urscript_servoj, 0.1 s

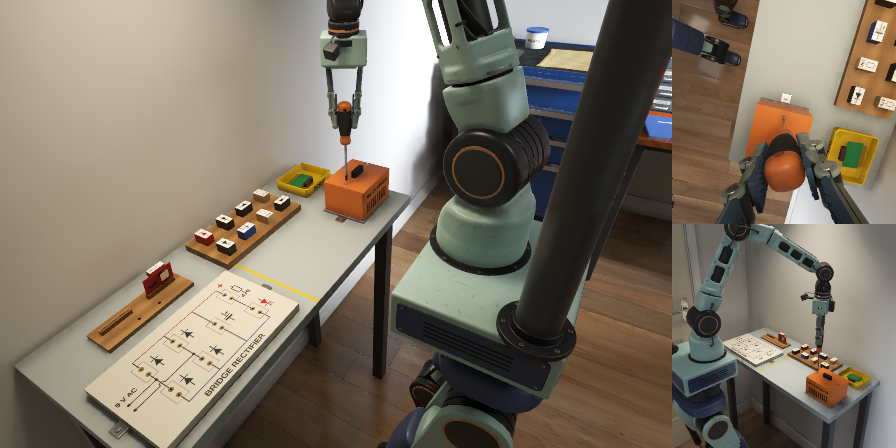R joints 10 21 -28 103 12 58 -162, 422 -250 269, 1 1 -100, 87 49 1, 31. Torso joints 422. Base. Camera -75 551 655, 45 -67 -59, -85 -53 -4
servoj([0.1742, 0.3620, -0.4903, 1.8052, 0.2119, 1.0176, -2.8288])
rq_move(198)
set_torso([0.422])
set_base([0.000, 0.000, 0.0000])

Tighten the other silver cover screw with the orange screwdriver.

servoj([0.1893, 0.3709, -0.4733, 1.8117, 0.2124, 1.0015, -2.8911])
rq_move(214)
